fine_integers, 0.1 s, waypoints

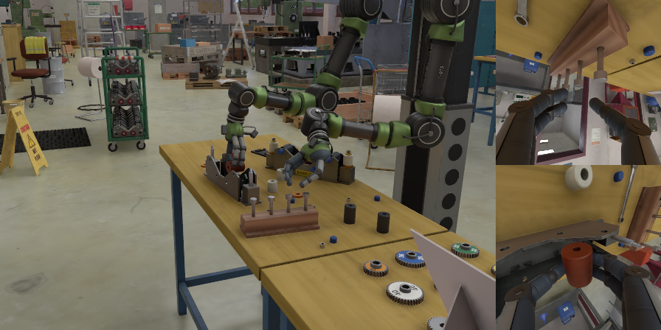R 634 -76 98, 19 51 -84, -9 86 50, 32, tips 0 -24 145, 12 25 146, -12 25 146. L 561 240 133, 74 39 -56, -47 88 -1, 31, tips 0 25 145, 12 -23 146, -12 -23 146. Base. Camera 1155 1409 595, -34 -89 -30, -93 36 0
63378,-7610,9757,-623,28309,7768,3231,0,-2446,14464,1152,2471,14632,-1151,2519,14631,56051,24041,13326,-5259,21094,2732,3084,0,2456,14527,1152,-2337,14628,-1151,-2337,14628,0,0,0

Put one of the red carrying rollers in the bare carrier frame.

63561,-7657,9407,-521,28314,7878,1755,0,-537,13762,1152,700,14053,-1152,772,14065,57114,24378,11648,-5411,21202,2710,3124,0,2443,14544,1152,-2371,14637,-1151,-2371,14637,-43,-61,-2
